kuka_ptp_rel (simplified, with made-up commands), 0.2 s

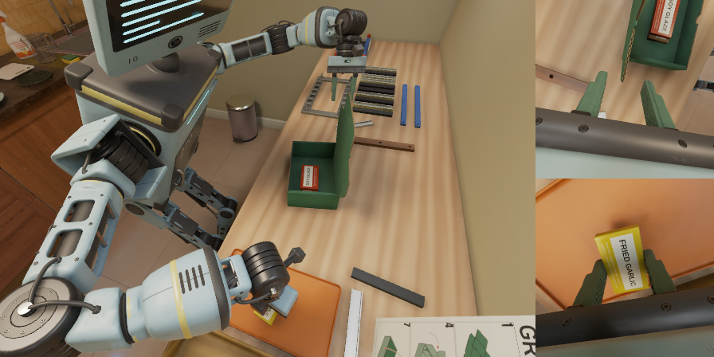R joints 136 76 -118 110 92 -79 -33, 439 -424 47, 0 2 -100, 91 -41 -1, 47. L joints 117 39 -70 81 -75 92 -43, 578 183 220, 2 -42 -91, -100 -3 0, 44. Torso joints 407. Base. Camera 503 -587 677, -17 64 -75, 98 18 -7

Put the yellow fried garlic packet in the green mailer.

R: PTP_REL {A1 2.56, A2 -1.34, A3 3.27, A4 1.41, A5 2.73, A6 -4.82, A7 2.13}
R: GRIP(45.7)
L: PTP_REL {A1 -0.03, A2 0.08, A3 0.02, A4 0.04, A5 0.02, A6 -0.01, A7 -0.05}
